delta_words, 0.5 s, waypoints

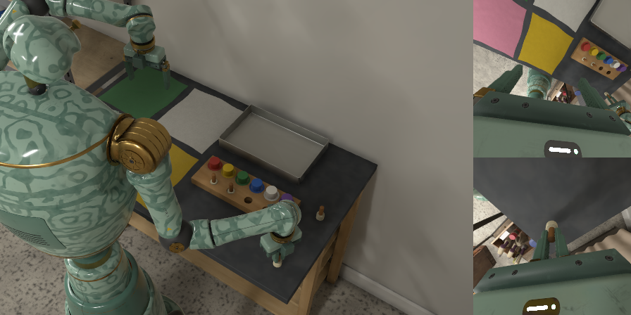R 124 1348 807, -1 100 1, 87 0 49, 12. L -264 1024 1224, 0 100 0, 94 0 -35, 110. Base. Camera 1413, 0 75 66, 100 0 0

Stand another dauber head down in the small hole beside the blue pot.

R left 16 up 34 away 45 cw 6 close 6 L right 0 B500500500
